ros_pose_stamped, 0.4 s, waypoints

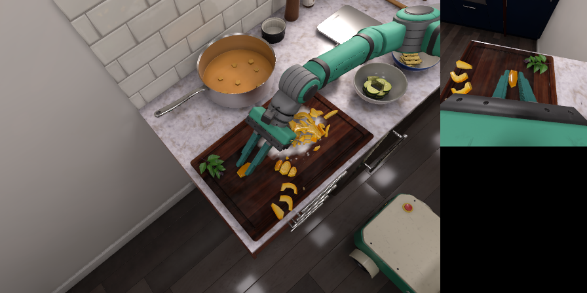R 511 497 44, -3 70 -71, 100 5 0, 25. Camera 261 646 784, 42 -16 -89, -62 -77 -15
pose: {position: {x: 0.5106, y: 0.4973, z: 0.0440}, orientation: {x: -0.639, y: -0.669, z: -0.262, w: 0.274}}
gripper: {position: 0.0254}

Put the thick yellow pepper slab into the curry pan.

pose: {position: {x: 0.5087, y: 0.4984, z: 0.0440}, orientation: {x: -0.643, y: -0.665, z: -0.264, w: 0.272}}
gripper: {position: 0.0194}
